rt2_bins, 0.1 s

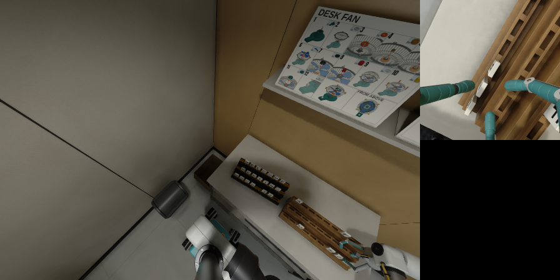R 467 -582 127, 0 1 -100, 100 3 0, 50, tips 0 -32 199, 27 16 199, -27 16 199. Base. Camera 33 36 1127, 41 38 -83, 67 -74 -1

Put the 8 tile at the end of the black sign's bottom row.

0 127 116 123 128 128 127 182 128 128 128 128 128 128 128 128 128 128 128 128
